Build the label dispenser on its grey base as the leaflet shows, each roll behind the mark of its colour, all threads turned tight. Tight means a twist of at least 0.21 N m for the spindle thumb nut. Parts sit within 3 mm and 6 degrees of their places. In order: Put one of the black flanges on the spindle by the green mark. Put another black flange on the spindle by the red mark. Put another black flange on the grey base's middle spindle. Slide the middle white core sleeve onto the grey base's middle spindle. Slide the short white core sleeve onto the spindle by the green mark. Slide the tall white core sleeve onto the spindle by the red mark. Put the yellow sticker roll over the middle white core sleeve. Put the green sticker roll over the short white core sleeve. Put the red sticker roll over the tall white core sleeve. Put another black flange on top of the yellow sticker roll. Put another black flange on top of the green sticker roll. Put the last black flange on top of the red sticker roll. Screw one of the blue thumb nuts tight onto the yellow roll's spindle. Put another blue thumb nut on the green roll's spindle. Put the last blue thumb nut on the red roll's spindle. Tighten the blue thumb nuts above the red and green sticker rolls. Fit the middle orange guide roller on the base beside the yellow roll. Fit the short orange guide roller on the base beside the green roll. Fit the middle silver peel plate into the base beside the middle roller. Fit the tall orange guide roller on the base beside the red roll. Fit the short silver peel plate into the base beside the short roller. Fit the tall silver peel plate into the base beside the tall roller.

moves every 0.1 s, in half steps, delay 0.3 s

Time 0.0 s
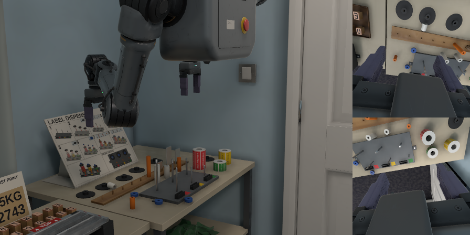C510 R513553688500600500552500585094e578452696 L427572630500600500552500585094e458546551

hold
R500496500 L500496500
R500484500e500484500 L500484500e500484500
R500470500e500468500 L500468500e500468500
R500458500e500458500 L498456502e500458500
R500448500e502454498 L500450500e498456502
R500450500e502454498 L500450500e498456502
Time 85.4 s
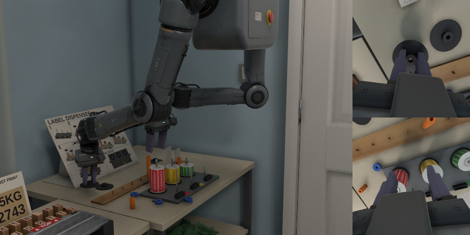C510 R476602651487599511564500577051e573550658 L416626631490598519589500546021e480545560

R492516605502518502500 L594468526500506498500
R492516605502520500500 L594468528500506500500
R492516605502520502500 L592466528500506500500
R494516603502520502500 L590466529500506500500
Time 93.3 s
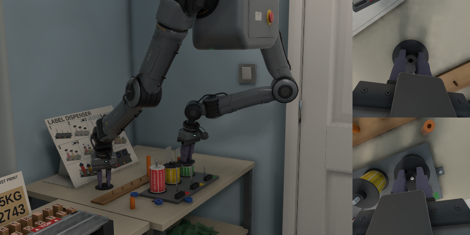C510 R506621676485598514567500575021e601544652 L424638650493598520595500531021e472536577

R500500500
hold
L500496500
R500506500 L502480500
R500510500500500500513 L506462497500498500500
L523442490500492500500e531534448
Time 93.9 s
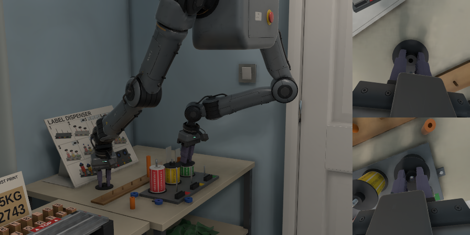C510 R506622676484598514567500575021e601544652 L424638650493598520595500531021e472536577

R500502500 L544428482498488498500
L565430474498484498500
L574438471500480500500
L578446468500478500500
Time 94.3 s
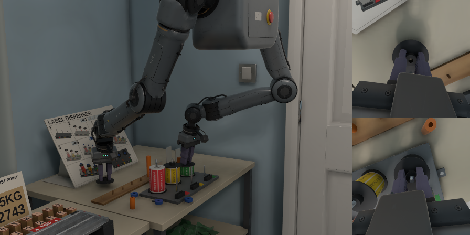C510 R506623676484598514567500575021e600544653 L426629650493598520594500534021e477541569

R502498500 L580448470500476498500
R500482500 L580448472500476498500
R499466506500500500506 L580448470498478500500
R495452527498500498500 L580448468498478500500
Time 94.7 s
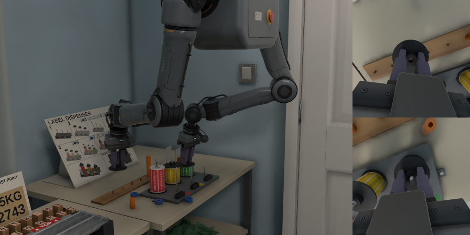C510 R506623676484598514567500575034e600544653 L444614642490598518587500549021e494549553

R489446553 L580448468500478500500
R487454575498500498500 L578454470500478500500
R485466590495500497500 L576464470500478500500
R484474594495500497500 L559496477500482500500
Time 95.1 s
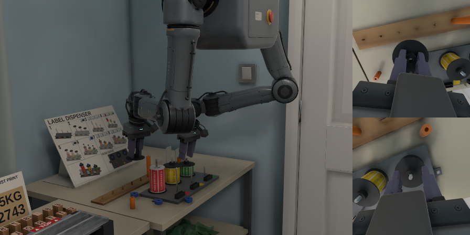C510 R506617679485598513566500575040e600545649 L459603637487598516579500562021e497550543

R484474592495500497500 L536528485500488500500
R487474596 L519538495
R487476590498500498500 L506530499
R490480569498500498500 L500516500
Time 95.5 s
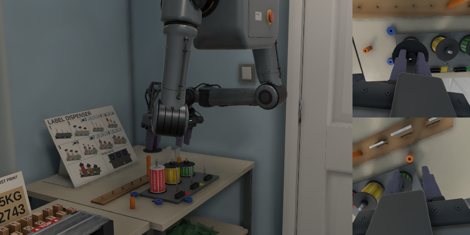C510 R502608699486599510566502575040e577550640 L476598630484598514567501574021e492549532

R492486544498500498500
R498494523
L500500500
hold
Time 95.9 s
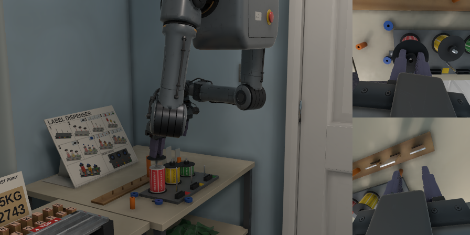C510 R500603716487599507566503575040e564551646 L478603629484598513566500575021e492549532

hold
L498508502
L500518502
L502524500
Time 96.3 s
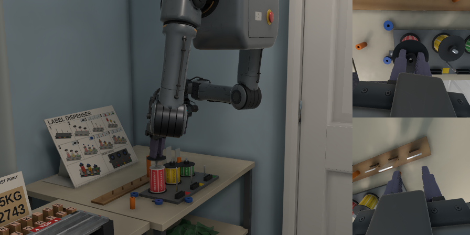C510 R500603718488599507566503575040e563551646 L478603629484598513566500575021e492549532

L502524498
L498516500
L496506503
L498506500
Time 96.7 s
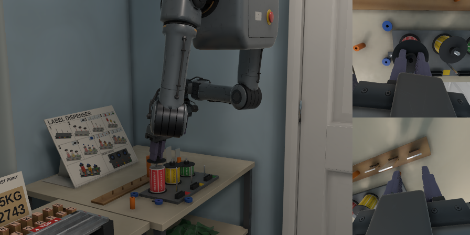C510 R500603718488599507566503575040e563551646 L478607629484598513566500575021e493549532

L500510500
hold
L500502500
hold
